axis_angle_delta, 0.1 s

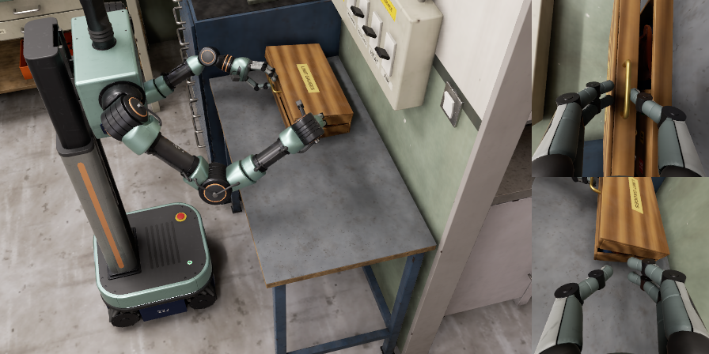R 610 -181 961, 25 70 -67, 94 -1 34, 20, tips 0 -19 146, 12 18 146, -12 18 147. L 562 112 914, 83 -49 -27, -31 0 -95, 19, tips 0 20 146, 12 -17 147, -12 -17 146. Base. Camera 192 -1444 2267, 14 63 -76, 97 -24 -3

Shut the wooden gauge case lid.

right position: 0.0 0.0 0.0; thumb: 0.0 0.0 -0.1; index: 0.0 0.1 0.0; middle: 0.0 0.0 0.0
left position: -0.8 0.0 -2.9; rotation: 0.09 -1.00 0.00 2.8; gripper: 1.7; thumb: 0.0 -0.2 -0.1; index: 0.0 0.1 0.0; middle: 0.0 0.0 0.0
base: 0.0 0.0 0.0
